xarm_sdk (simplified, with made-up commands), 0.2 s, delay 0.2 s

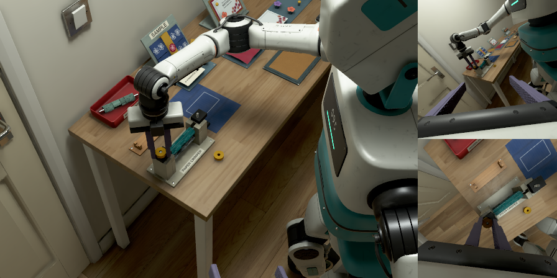R 525 -130 934, 0 0 -100, -99 -16 0, 27. L 317 251 1059, 23 -90 -37, -95 -12 -30, 128. Base. Camera 384 616 1956, 1 -61 -79, -100 -2 0
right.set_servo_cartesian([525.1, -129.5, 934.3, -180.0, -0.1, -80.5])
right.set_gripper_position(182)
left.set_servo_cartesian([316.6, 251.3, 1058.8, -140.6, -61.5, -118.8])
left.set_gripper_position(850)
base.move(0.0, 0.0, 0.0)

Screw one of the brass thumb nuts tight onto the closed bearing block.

right.set_servo_cartesian([525.2, -129.8, 934.3, -180.0, -0.1, -81.9])
right.set_gripper_position(307)
left.set_servo_cartesian([316.3, 251.3, 1058.9, -140.6, -61.5, -118.8])
base.move(-0.1, 0.0, 0.0)
